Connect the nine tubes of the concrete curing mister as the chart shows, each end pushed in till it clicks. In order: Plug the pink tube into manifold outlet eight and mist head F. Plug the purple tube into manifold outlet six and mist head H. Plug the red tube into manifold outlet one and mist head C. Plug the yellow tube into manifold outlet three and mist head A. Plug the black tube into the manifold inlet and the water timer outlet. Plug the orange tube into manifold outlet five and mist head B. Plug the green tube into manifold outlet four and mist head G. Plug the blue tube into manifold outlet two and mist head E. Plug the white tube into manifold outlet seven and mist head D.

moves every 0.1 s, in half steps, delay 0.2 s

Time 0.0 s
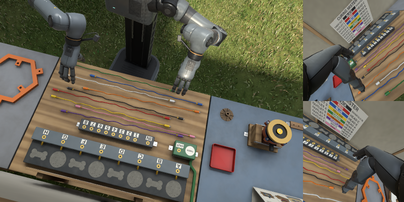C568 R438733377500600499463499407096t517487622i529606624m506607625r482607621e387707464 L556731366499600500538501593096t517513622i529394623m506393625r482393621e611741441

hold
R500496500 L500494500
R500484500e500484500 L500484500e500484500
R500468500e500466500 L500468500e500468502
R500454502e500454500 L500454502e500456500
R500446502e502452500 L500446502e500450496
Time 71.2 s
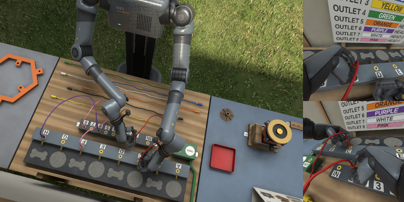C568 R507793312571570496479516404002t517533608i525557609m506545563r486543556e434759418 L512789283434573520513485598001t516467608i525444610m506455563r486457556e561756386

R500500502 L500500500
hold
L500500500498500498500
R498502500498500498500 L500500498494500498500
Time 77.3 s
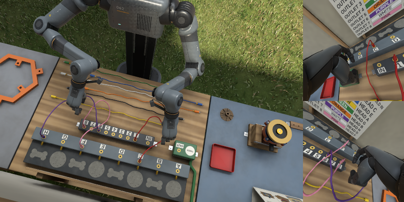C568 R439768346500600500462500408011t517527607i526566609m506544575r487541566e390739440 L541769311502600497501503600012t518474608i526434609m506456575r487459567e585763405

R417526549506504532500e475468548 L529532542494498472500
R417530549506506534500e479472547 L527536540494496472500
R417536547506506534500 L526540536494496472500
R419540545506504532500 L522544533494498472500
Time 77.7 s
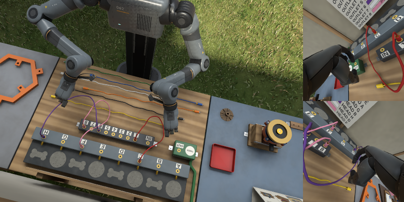C568 R417773358473596504459493409011t517527607i526566609m506544575r487541566e384732451 L549775321527596491500509600012t518474608i526434609m506456575r487459567e592764413

R423550543506504532500 L520550527494498470500
R431560540506504530500 L517552523494498472500
R448562531503502518500 L513552517495498480500e511496513
R465560520502502506500 L509552511497498490500
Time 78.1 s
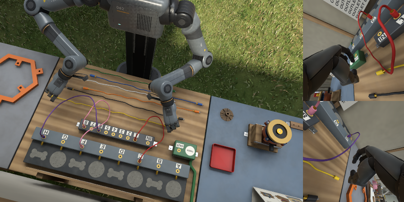C568 R401780367453588509458487410011t517527607i526566609m506544575r487541566e381729460 L555782328545589488501513599012t518474608i526434609m506456575r487459567e597764419

R479548511 L506542506
R492534505 L504530502
R498520502 L502518500
R500510500 L500508500
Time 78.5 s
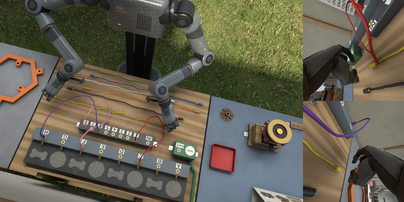C568 R390794373444582512458484411011t517527607i526566609m506544575r487541566e382730464 L558794331556582485501517599012t518474608i526434609m506456575r487459567e598764422

R500504500
hold
L500500500
hold
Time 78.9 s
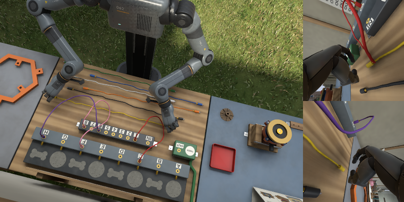C568 R389796373444582512458484411011t517527607i526566609m506544575r487541566e382732464 L558796331556582486501517599012t518474608i526434609m506456575r487459567e598764423

L500502500
L500508500498502494500
L500516500497504488500
L500524500497504482500
L500528498495504478500
L500530498494504476500
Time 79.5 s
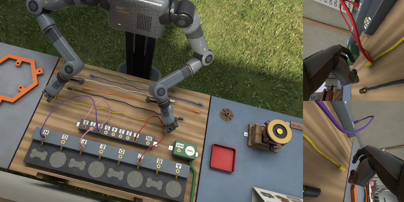C568 R390796373444582512458484411011t517527607i526566609m506544575r487541566e382732464 L558798331558580484503517598012t518474608i526434609m506456575r487459567e598764423

L500530500495506478500
R500506500502500506500 L498528502497504488500
R502514500503500512500e507516484 L496522502
R504522500505500518500e512524477 L490512503500500500500
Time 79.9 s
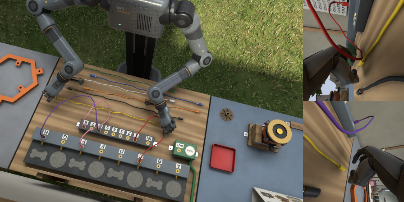C568 R390796373444582512458484411011t517527607i526566609m506544575r487541566e382732464 L558804331571567479510520598012t518474608i526434609m506456575r487459567e596765421

R502526498505502522500 L484506505
R502530498504502524500 L478502505
R502528498504500524500 L478498505
R502526500503500516500 L482498505
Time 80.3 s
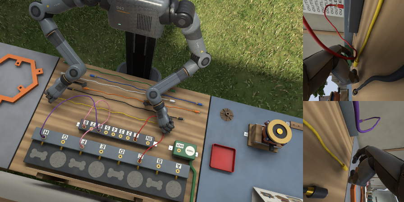C568 R390800373434574515459482410011t517527607i526566609m506544575r487541566e384737460 L556807331572566478511520597012t518474608i526434609m506456575r487459567e594766420

R502524500 L486502505
R500518500 L492506503e496500494
R500514502 L498508502
L500506500
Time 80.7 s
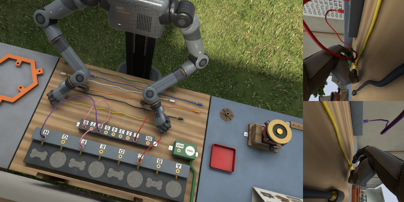C568 R390805373426565517461479410011t517527607i526566609m506544575r487541566e388743456 L553807332572566478511520597012t518474608i526434609m506456575r487459567e592767420

R500502500 Lt500499500
R500502500
L500502500
Rt501502501i500497500 Lt501498500i500503500
R498500500t501504500i500495500 L502500498t501496500i500505500
R496500500502500498500 L504498498
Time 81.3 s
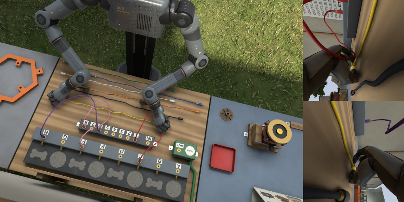C568 R390808373426566516461479410010t517528607i526566609m506544575r487541566e388743456 L552808333572566478511520597011t517473608i526434609m506456575r487459567e592767419

R496502498t500503500i499495500 L504502498t500497500i499505500
R498506500i500495500 L502504500t500498500i500505500
R498508502t500501500i500495500 L500506500i500505500
R500510502t500502500i499495500 L500508500t500498500i500503500
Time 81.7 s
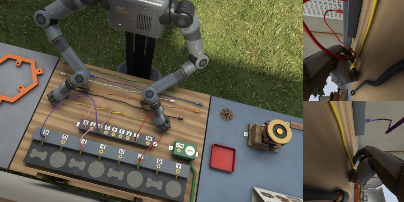C568 R389807373427566517461480410005t517531607i525561609m506544575r487541566e388743456 L552808332572566478511520597005t517469608i525439609m506456575r487459567e592767419

Rt501501499i500498499 Lt501496498i500506497m500500499r500500499
Rt501508496i499492496m500500497r500500498 Lt502489494i499512493m500500497r500500497
R500510504t502514493i499487492r500500497 L500508502t503484492i499517490
Rt502514493i499486492m500500497 Lm500500497r500500497
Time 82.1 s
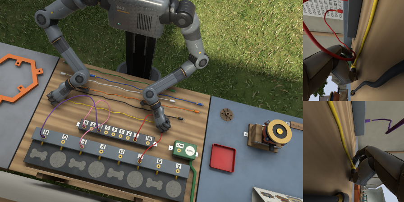C568 R389807372427566516461479410002t517532608i525558609m506544575r487541566e388743456 L552808332572566478510521597003t517468608i525442609m506456575r487459567e592767419

Rt503514493i499484491m500500497r500500497 Lt503485493m500500497r500500497
R502506504t503514494m500500497r500500497 L500504502m500500497r500500497
R501498508m500500497 L502496506m500500497r500500497
R503488514m500500497r500500497 L503488512
